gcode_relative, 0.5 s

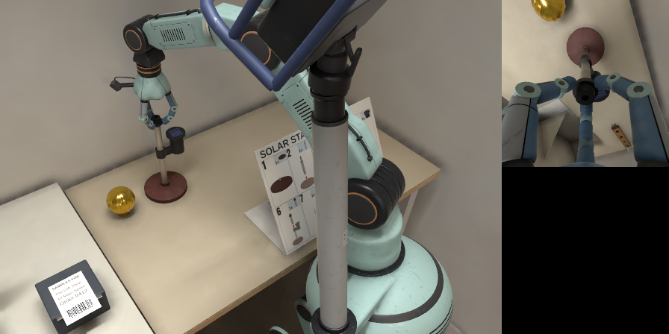R 562 85 256, 0 0 -100, 31 -95 0, 28, tips 0 -22 145, 20 10 145, -18 12 144. Base. Camera -309 697 1020, 49 -56 -67, -75 -66 2

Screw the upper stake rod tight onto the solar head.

G91 G1 X0.2 Y0.0 Z0.3 A0.0 B-0.1 C0.2 S33.0
M100 (thumb) 0.0 -19.0 7.0
M100 (index) 26.4 10.1 12.2
M100 (middle) -21.2 15.8 11.2
